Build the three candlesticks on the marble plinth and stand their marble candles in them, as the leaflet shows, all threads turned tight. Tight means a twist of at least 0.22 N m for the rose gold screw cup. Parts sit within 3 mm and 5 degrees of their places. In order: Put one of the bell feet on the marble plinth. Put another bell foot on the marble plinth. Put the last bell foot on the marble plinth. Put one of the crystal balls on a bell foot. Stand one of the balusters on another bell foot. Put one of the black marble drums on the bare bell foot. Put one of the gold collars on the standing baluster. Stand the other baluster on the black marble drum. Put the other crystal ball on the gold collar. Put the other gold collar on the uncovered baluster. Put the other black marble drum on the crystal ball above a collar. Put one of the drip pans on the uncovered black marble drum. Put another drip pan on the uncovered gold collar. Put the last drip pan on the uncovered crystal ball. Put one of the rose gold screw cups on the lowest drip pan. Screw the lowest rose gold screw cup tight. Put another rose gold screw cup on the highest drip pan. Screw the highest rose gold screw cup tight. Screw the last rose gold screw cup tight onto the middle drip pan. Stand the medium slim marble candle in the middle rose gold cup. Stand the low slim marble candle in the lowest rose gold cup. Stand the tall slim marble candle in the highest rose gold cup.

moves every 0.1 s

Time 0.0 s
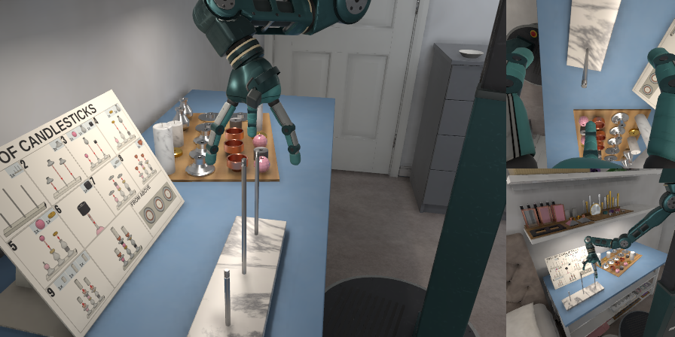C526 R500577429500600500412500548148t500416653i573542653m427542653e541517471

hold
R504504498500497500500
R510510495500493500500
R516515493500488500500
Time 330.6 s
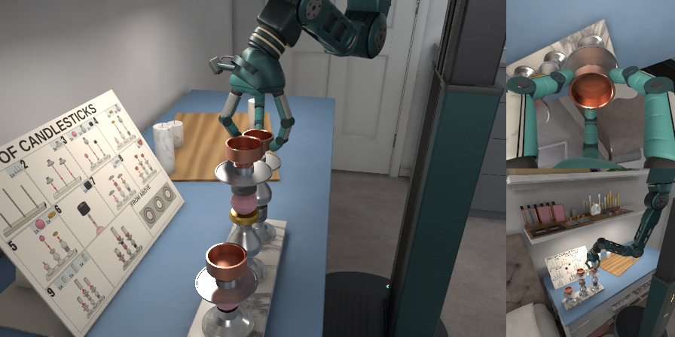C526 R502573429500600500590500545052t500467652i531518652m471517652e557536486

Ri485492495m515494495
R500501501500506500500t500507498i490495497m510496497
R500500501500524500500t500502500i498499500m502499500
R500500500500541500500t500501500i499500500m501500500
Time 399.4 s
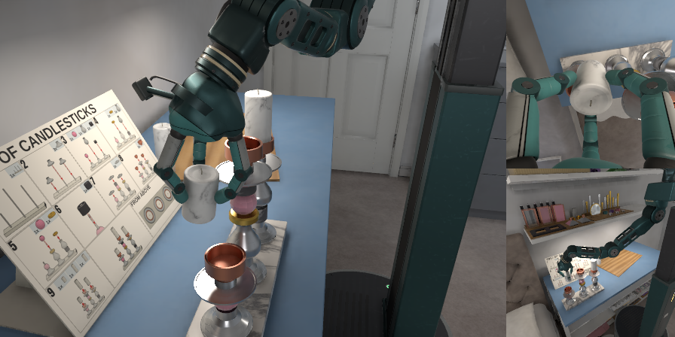C526 R484571377487599509575504567042t500471652i526515652m474515652e536523441

R527512474500493501500m514490494
R519515484500495501500m514490494
R509511493m514490494
R503504498m514490494
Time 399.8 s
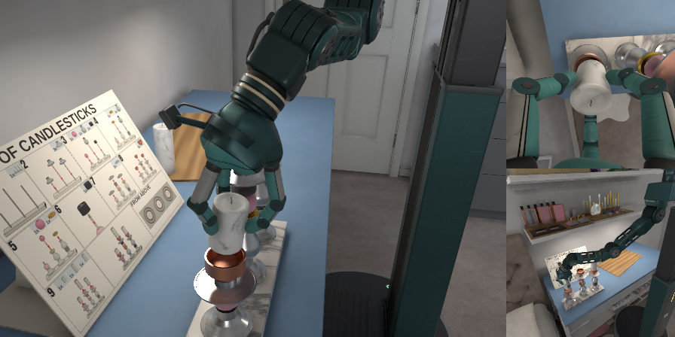C526 R493576369485598509569504572042t500471652i526515652m474515652e541520437

Rm514490494
Rm514490494
Rm514490494
R499502500m514490494
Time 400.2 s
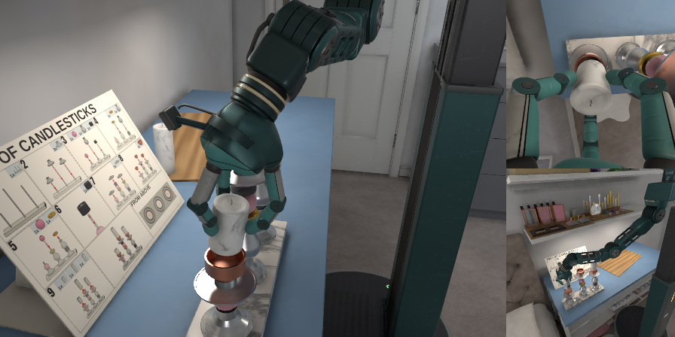C526 R492576369485598508569505572042t500471652i526515652m474515652e541520437

R499504500499500500500m514490494
R499505501m514490494
R499505501m514490494
R499505500m514490494
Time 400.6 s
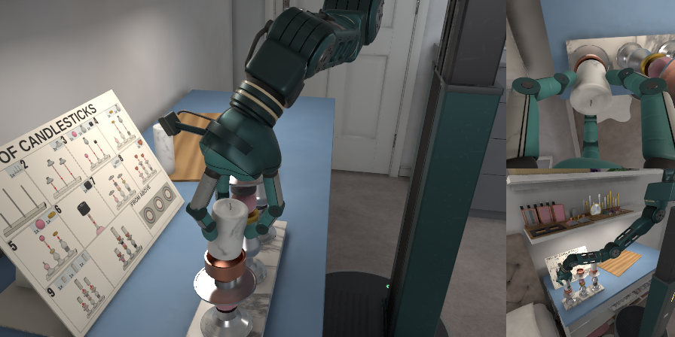C526 R492578369485599508569505572042t500471652i526515652m474515652e540521438

R500505500m514490494
R501505500m514490494
R501504500m514490494
R502503499m514490494
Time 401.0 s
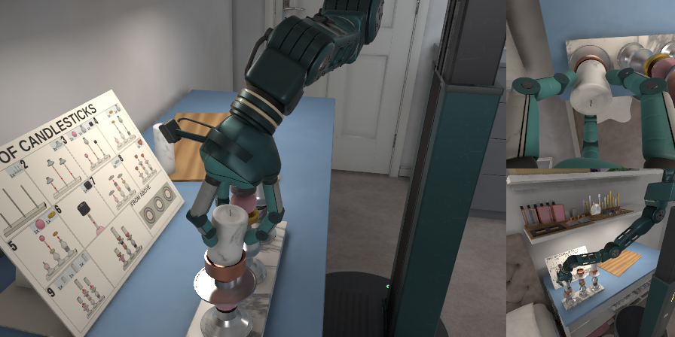C526 R492580369485599508569505572042t500471652i526515652m474515652e540520438

R501503500499500497500m514490494
R499503501497500495500m514490494
R497504502496500494500m514490494
R497505502496500494500m514490494
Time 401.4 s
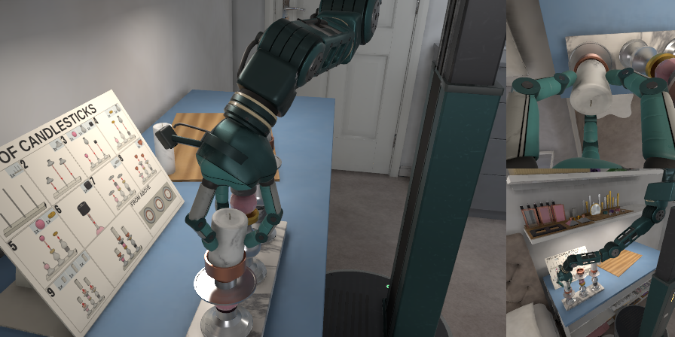C526 R492582369490599504569504572042t500471652i526515652m475515652e539521439

R497504502497500495500m514490494
R498504502498500495500m514490494
R498505501498500496500m514490494
R497504501497500496500m514490494
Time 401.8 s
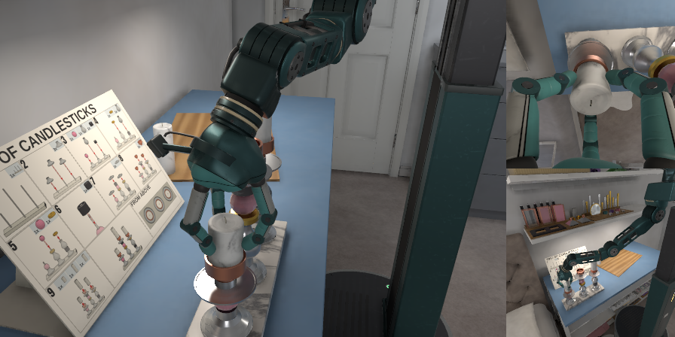C526 R491584370497600501569501572042t500471652i526515652m475515652e536521440

Rm514490494
Rm514490494
Rm514490494
Rm514490494
Rt500508498i491494497m509493497
Rt500502499i498499499m502498499
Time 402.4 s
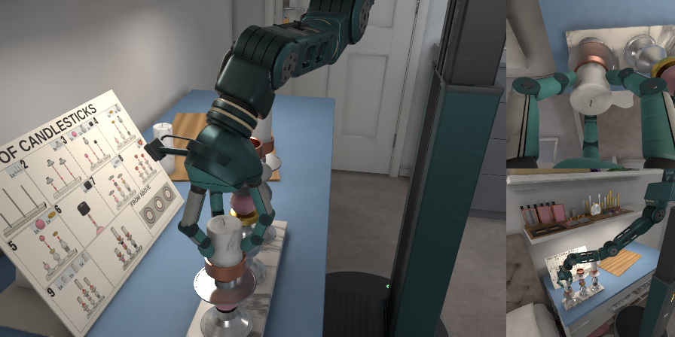C526 R491585370499600499569501572042t500471652i526515652m474515652e535521441

Rt500499500i501500500m499500500
R500499501t500499500i501501500m499501500
R500495501t500498500i502501500m499501500
R500482500t500498500i502501500m498501500
R499469500t500492500i506503500m494503500
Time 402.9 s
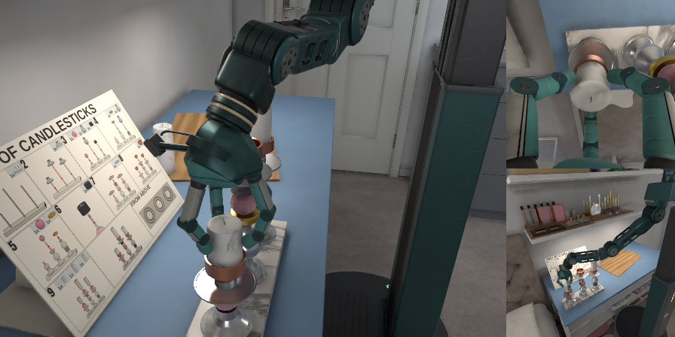C526 R491582370499600499569501572048t500468652i529517652m472516652e535522441

R498463503500501500500t500493500i505503500
R492465511501504500500
R481472525501509500500
R472481537500513500500
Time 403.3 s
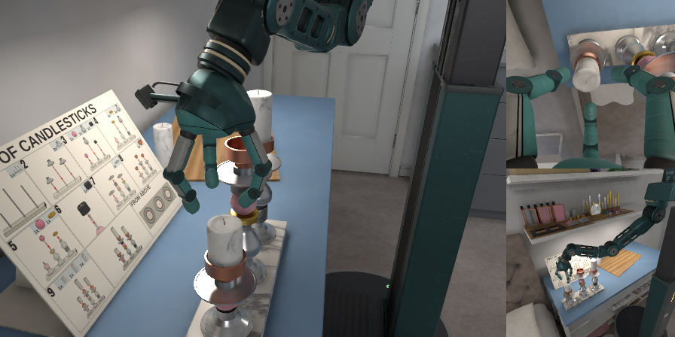C526 R487567375499600499574501568060t500461652i533519652m467519652e534522443

R469490545500515499500
R470495549500517499500
R474500550500517500500
R477503551500517500500
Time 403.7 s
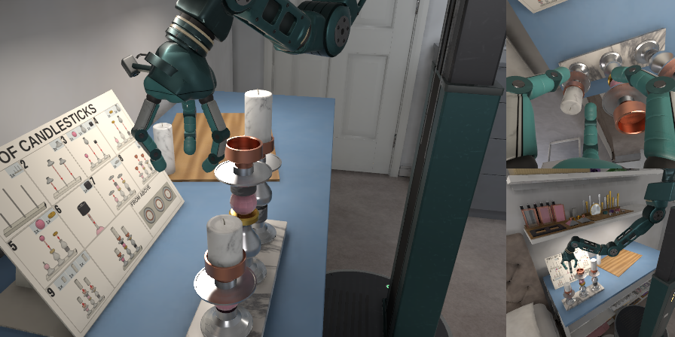C526 R474565395499600499587501548060t500461652i534519652m467519652e529529452

R481506553501517500500
R484508554501517500500
R488510555501516500500
R490512555500516500500
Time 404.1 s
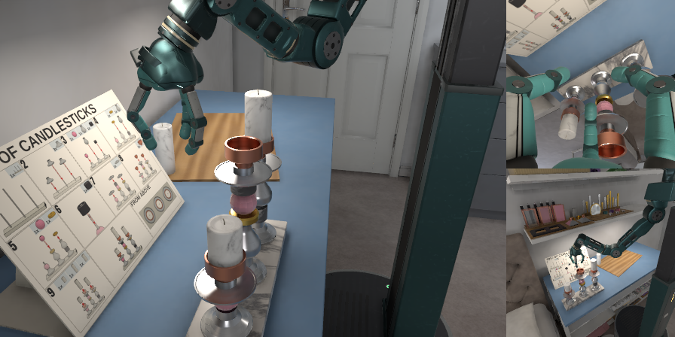C526 R467568417499600499597501526060t500461652i534519652m467519652e529537464

R493514555500516500500
R495516555500516500500
R496517555501515500500
R495518555501515500500
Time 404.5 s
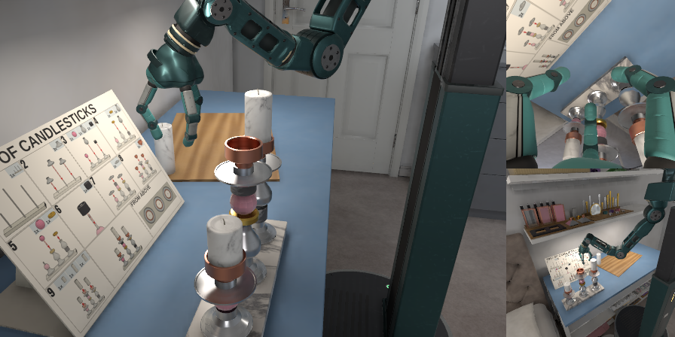C526 R465574440499600499600501503060t500461652i534519652m467519652e532545476

R493517554500515501500
R492516553500515501500
R490514553500515500500
R487512554500516500500
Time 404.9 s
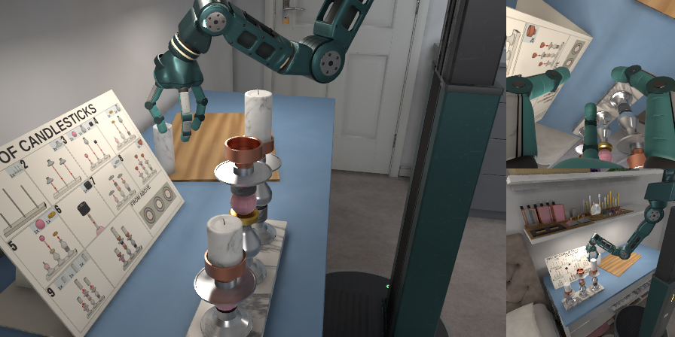C526 R461581463498600498598502481060t500461652i534519652m467519652e535549486

R483509553501517500500
R480506552501517500500
R476502552501517499500
R474501551500518499500
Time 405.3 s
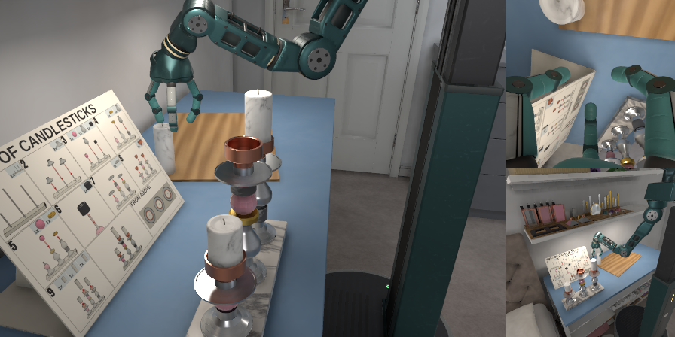C526 R453584485498600499590501457060t500461652i534519652m467519652e531548493

R473503549500517499500
R475507544501515499500
R481512531501511500500
R489514517501506500500
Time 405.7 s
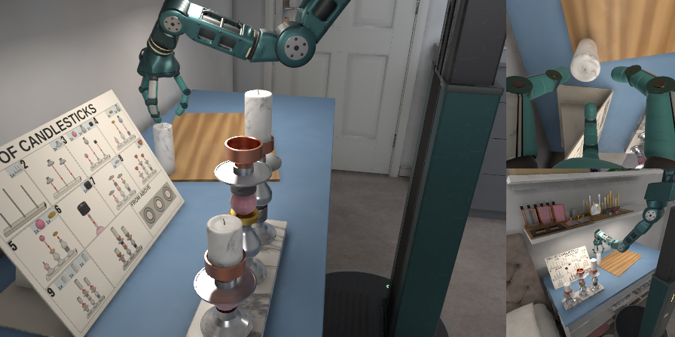C526 R443587503500600499579499439060t500461652i534519652m467519652e521543498

R496509506
hold
hold
R500500500
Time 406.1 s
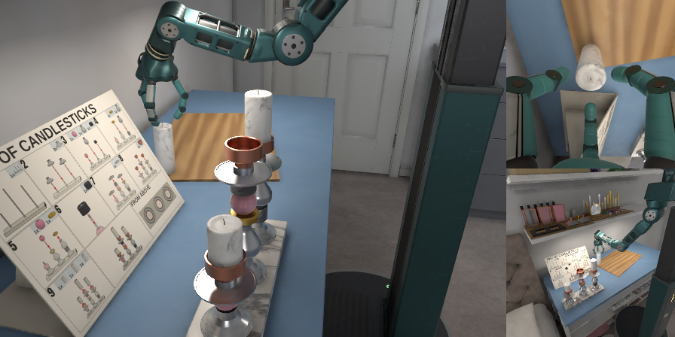C526 R442589505500600500578500438060t500461652i534519652m467519652e521543499

hold
R500502500
R500506500
R500512499
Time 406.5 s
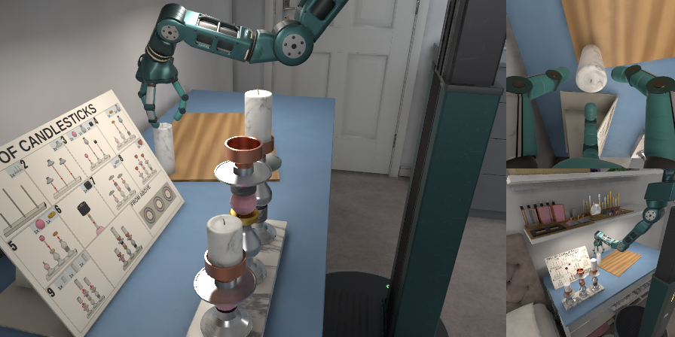C526 R442591505500600500578500438060t500461652i534519652m467519652e521543499

R500517500
R500520500t500501500i499499500m501499500
R500521500t500505499i494496499m506497499
R500520500t500503500i497498500m503498500
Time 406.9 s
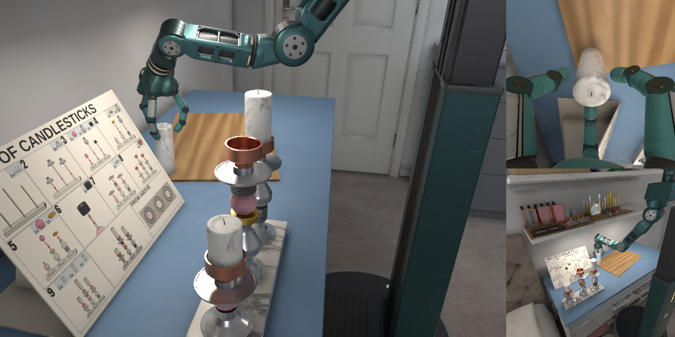C526 R442599505500600500578500438055t500464652i531518652m469518652e521543499

R500515500t500508500i494496500m506496500
R500509500t500509500m503498500
R500504500t500504500m504498500
Rt500504500i501500500m504498500
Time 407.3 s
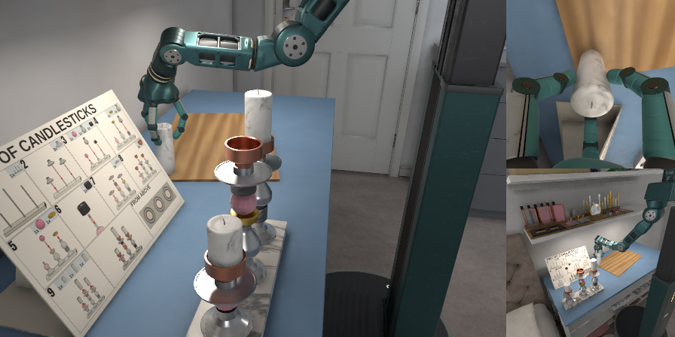C526 R442602505500600500578500438046t500470652i528516653m473516652e521543499

Rt500501499i497499499m502499499
Rt500507498i492495497m507496497
Rt500511496i485491495m512493495
Rt500512496i484491494m514492495
R502491499m514492495
R504478497500499501500
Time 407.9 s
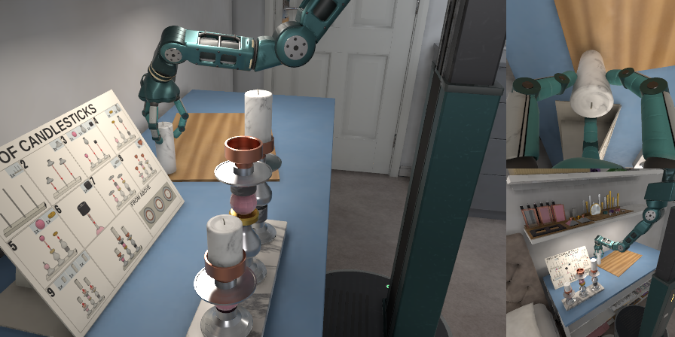C526 R442600504500600500578500438042t500472652i526515652m474515652e522544499

R510465490499497505500
R520459482499494508500
R529459475499491509500
R532462471500490509500
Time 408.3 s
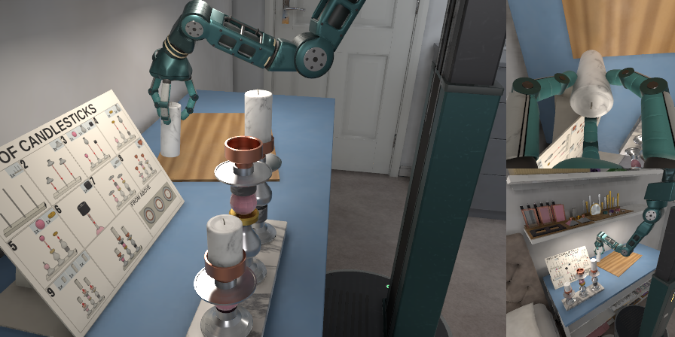C526 R451584496489599498583509446042t500472652i526515652m474515652e532549497

R532467469499489509500
R531471467499489508500
R530473464498489507500
R530474461498488505500
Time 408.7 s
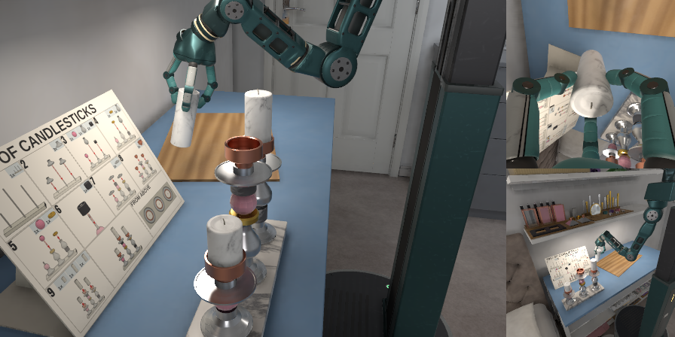C526 R464572482477597494589518459042t500472652i526515652m474515652e545554495

R528476458498488503500
R524478456498489501500
R520478454498491499500
R517477453498492498500
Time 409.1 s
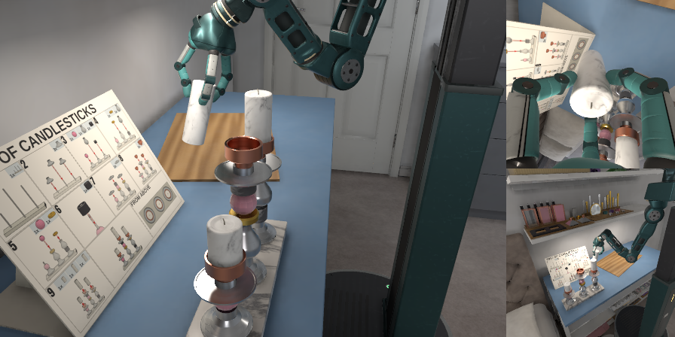C526 R474563464477597489594519472042t500472652i526515652m474515652e547554490

R514475453499492498500
R511472454499493497500
R509469455499494497500
R507467457499495498500
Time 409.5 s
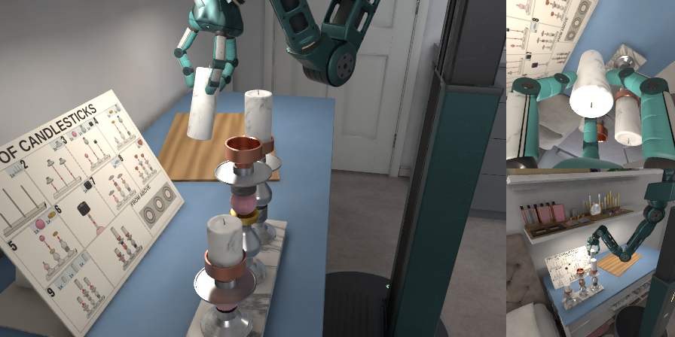C526 R478551444482597486597515481042t500472652i526515652m474515652e540549478

R507466458499493499500
R508465459500491499500
R509466460500488499500
R511469461500485499500
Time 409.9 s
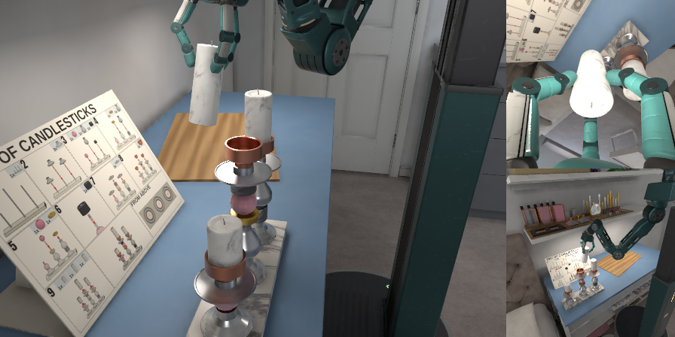C526 R482537427485598484599514496042t500472652i526515652m474515652e533540464

R513474466501483499500
R514479470501481499500
R513485475500481500500
R513489478500482500500
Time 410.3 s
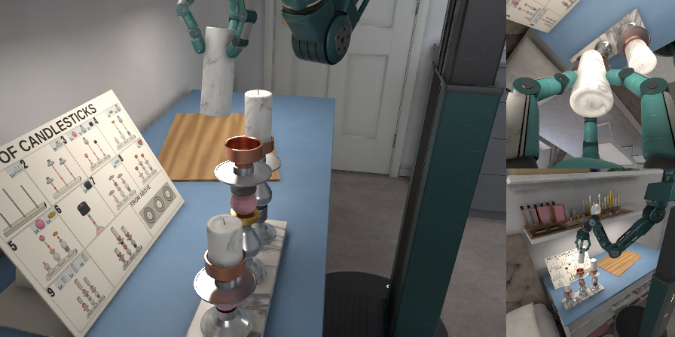C526 R488529415491598482597513522042t500472652i526515652m474515652e531533455

R513492480501482499500
R513494481501481499500
R513498482500481499500
R513503484500482498500
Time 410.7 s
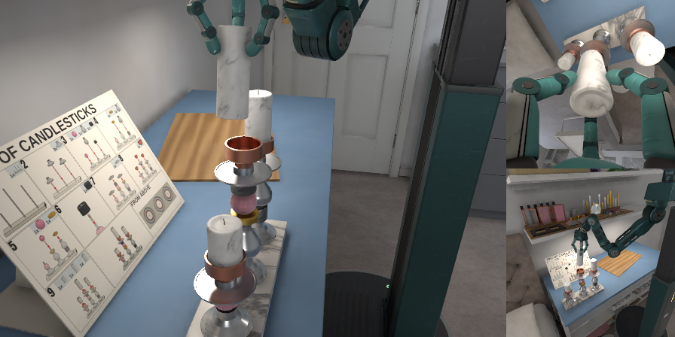C526 R493528406497598482587511547042t500472652i526515652m474515652e531530452

R510508488500485498500
R507513492500490499500
R504511496500495500500i486491495
R502505499i486490495
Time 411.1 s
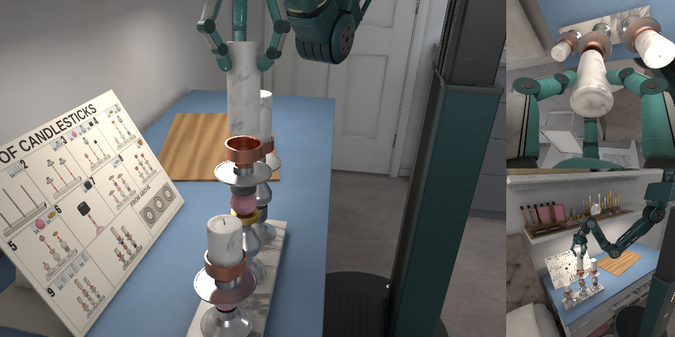C526 R496532403501598483581510558042t500472652i527515652m474515652e532532453

R500500500i486490495
Ri486490494m513491494
Ri486490494
R500501500i486490494
R500503500i486490494m513491495
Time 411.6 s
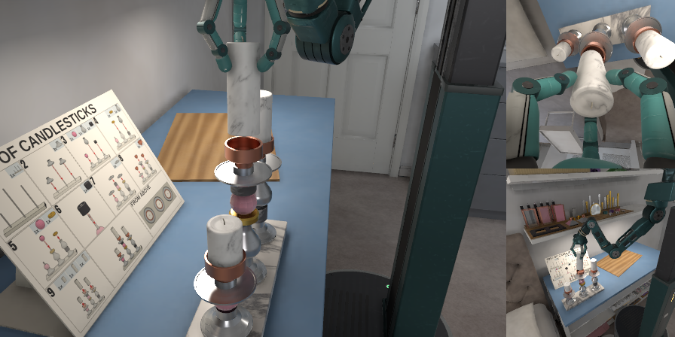C526 R496533403501598482581510558042t500472652i526515652m474515652e533532453

R500505500i486490494m513491495
R500505500i486490494m513491495
R500505500i486490494
R500505501i486490494m513491494
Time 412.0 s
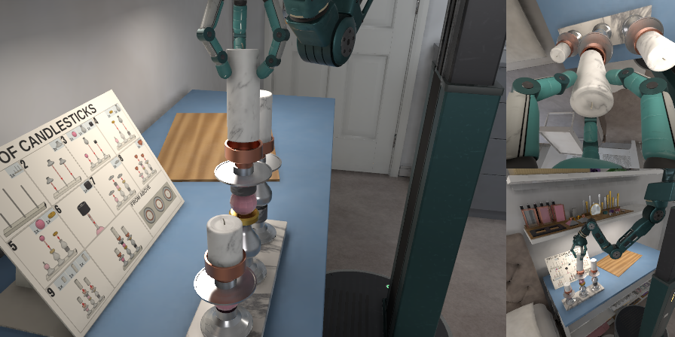C526 R496535403501598483581510558042t500472652i526515652m474515652e533533454

R500505501i486490494m513491494
R500504501i486490494m513491494
R500503502502500500500i486490494m513491495
R500502501503500500500i486490494m513491495
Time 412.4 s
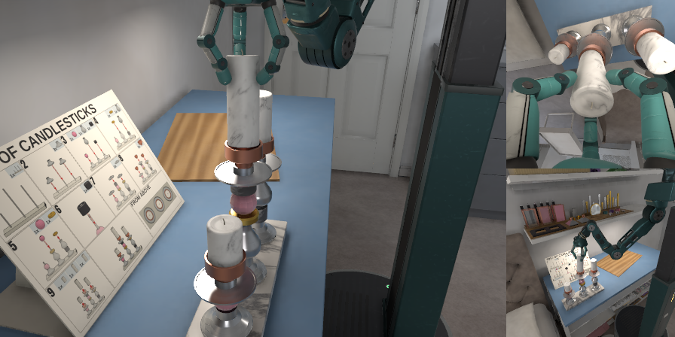C526 R496537404501599484581509558042t500472652i527515652m474515652e534535455

R500501497504500500500i486490494m513491495
R501502495505500500500i486490494m513491495
R501502495505500501500i486490494m513491495
R500502495505500501500i486490494m513491494
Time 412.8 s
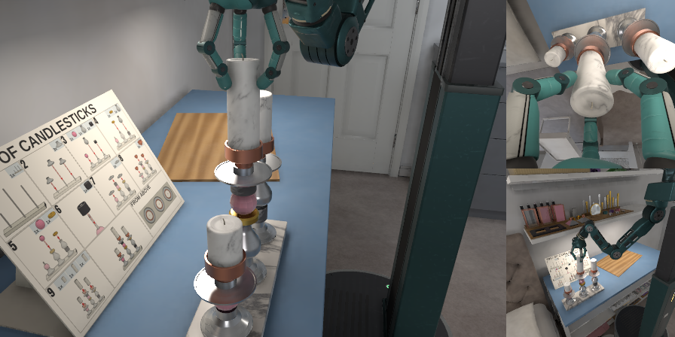C526 R496538402500599490581506559042t500472652i526515652m474515652e534533453

R500502496505500500500i486490494m513491494
R500503496504500500500i486490494m513491495
R501503496504500500500i486490494m513491495
R501504496504500501500i486490494m513491495
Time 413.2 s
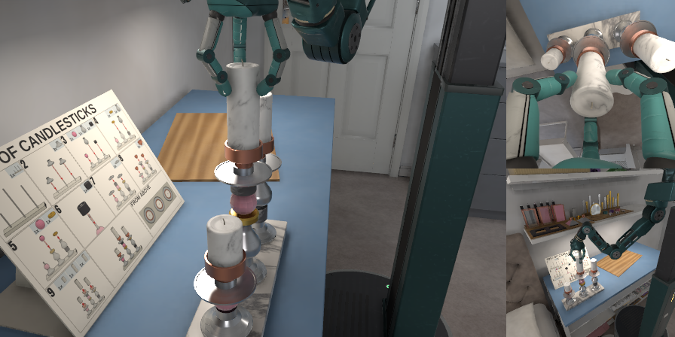C526 R496540400500600497581502559042t500472652i526515652m474515652e535531450

R500503496504499501500i486490494m513491495
R500502498i486490494m513491494
Ri486490494m513491494
Ri486490494m513491495
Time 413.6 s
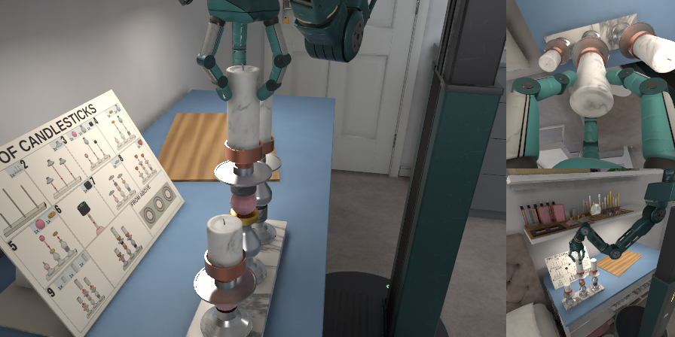C526 R496541399499600500580500560042t500472652i526515652m474515652e536530449

Ri486490494m513491495
Rt500509497i489491495m510493496
R500500500t500504499i496497499m504497499
Rt500499500i501500500m499500500
R500499500t500499500
R500497500t500498500i501501500m499501500
R500487500t500498500i502501500m498501500
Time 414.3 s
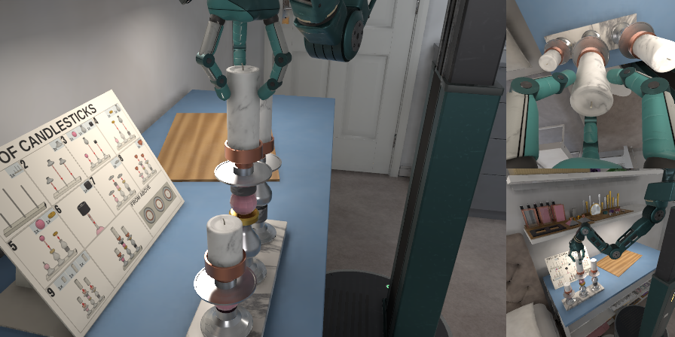C526 R496540399500600500580500560047t500469652i528516653m472516652e535530449

R500474500i501501500m499501500
R501463499t500493500i506503500m494503500
R504460496t500487500i510506500m489506500
R514467486499497500500t500485500i512507500m487507500
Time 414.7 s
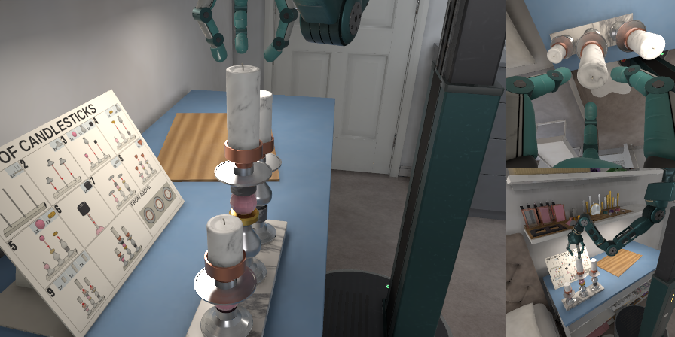C526 R497525398499600500580501560064t500460653i535520653m466520652e532522443

R526478476499493500500t500489500
R537489470499491500500
R543497469500491500500
R547506473500492500500
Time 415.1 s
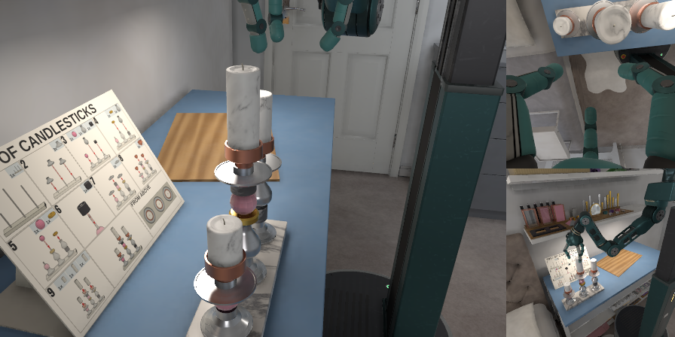C526 R513521386499600499572501569079t500452652i541524653m459524652e540517436

R549510477501492499500
R550514479501492499500
R549515479500491500500
R549515480500491500500
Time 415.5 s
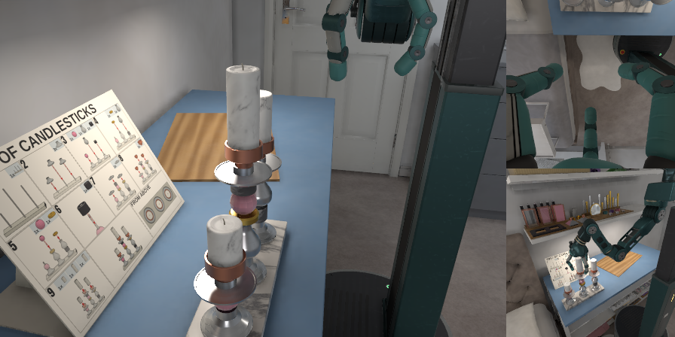C526 R534527377499600500563501578079t500452652i542524653m458524652e553519433

R547514480500492499500
R538512484500494499500
R527509489500496500500
R514504495
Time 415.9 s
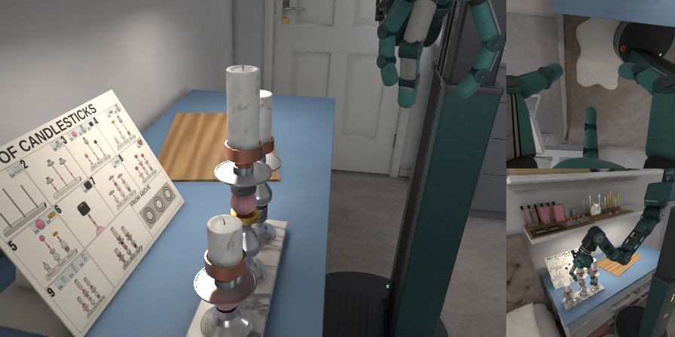C526 R548532371500600501556500583079t500452652i542524653m458524652e562520432

R505501499
hold
hold
R500500500500499499500
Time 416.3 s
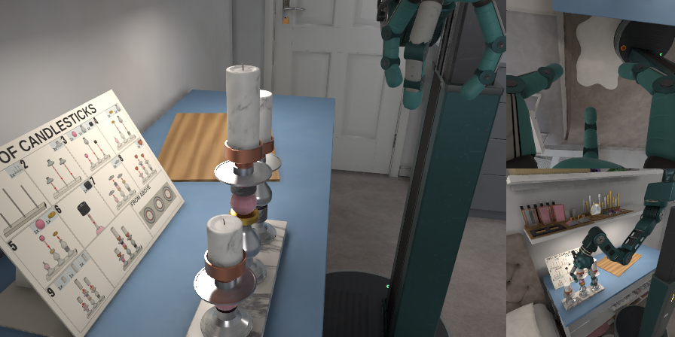C526 R549532371500600500556500583079t500452652i542524653m458524652e563521432

hold
R499500500500500500500
hold
hold
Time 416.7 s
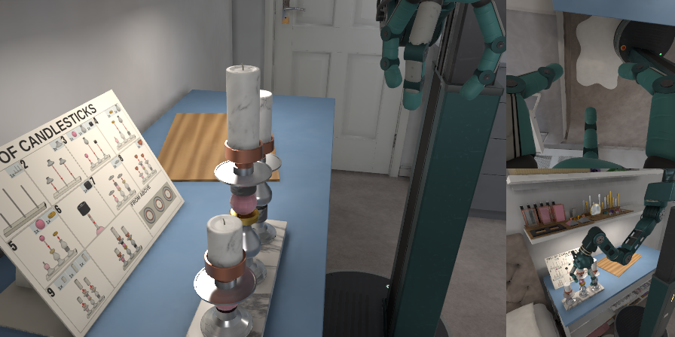C526 R549532371500600500556500583079t500452652i542524653m458524652e563520432

hold
hold
hold
hold
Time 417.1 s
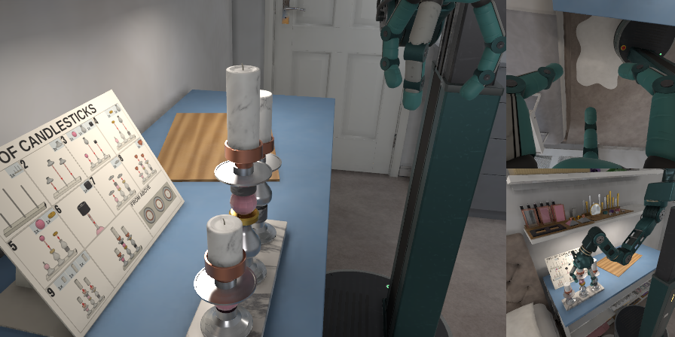C526 R549532371500600500556500583079t500452652i542524653m458524652e563521432

done
